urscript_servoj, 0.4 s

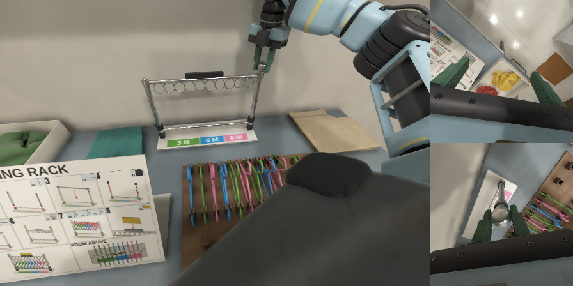R joints 140 60 -98 64 95 -104 -96, 553 -529 299, 0 0 -100, -98 -18 0, 32. L joints 48 124 12 106 132 -107 21, 314 443 461, 0 0 -100, 0 100 0, 110. Torso joints 374. Base. Head -37 47. Camera 189 -48 536, 54 -41 -73, -61 -80 0
servoj([2.4482, 1.0391, -1.7041, 1.1245, 1.6573, -1.8100, -1.6708]) # right
rq_move(181) # right
servoj([0.8323, 2.1717, 0.2038, 1.8468, 2.3095, -1.8743, 0.3586]) # left
rq_move(0) # left
set_torso([0.374])
set_base([0.000, 0.000, 0.0000])
set_head([-0.6510, 0.8187])

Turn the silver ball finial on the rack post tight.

servoj([2.4425, 1.0396, -1.7093, 1.1262, 1.6585, -1.8037, -1.2698]) # right
rq_move(188) # right
servoj([0.8303, 2.1674, 0.1996, 1.8534, 2.3057, -1.8696, 0.3612]) # left
set_torso([0.377])
